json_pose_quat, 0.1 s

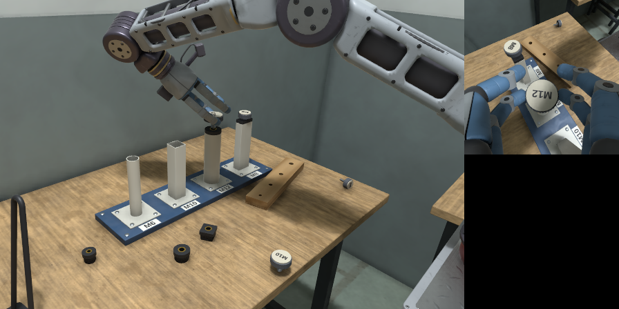R 913 100 964, -39 -66 -65, -87 50 1, 38, tips 18 -27 147, 18 27 146, -18 28 147, -18 -28 147. Base. Camera 318 695 1261, 60 -67 -44, -72 -69 6
{"arm": {"position": [0.913, 0.100, 0.964], "rotation": [0.365, 0.455, -0.785, 0.206], "gripper": 0.038, "thumb": [0.018, -0.027, 0.147], "index": [0.018, 0.027, 0.146], "middle": [-0.018, 0.028, 0.147], "ring": [-0.018, -0.028, 0.147]}, "base": [0.000, 0.000, 0.000]}

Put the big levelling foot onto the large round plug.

{"arm": {"position": [0.912, 0.100, 0.958], "index": [0.018, 0.027, 0.147], "middle": [-0.018, 0.016, 0.145], "ring": [-0.018, -0.015, 0.144]}}
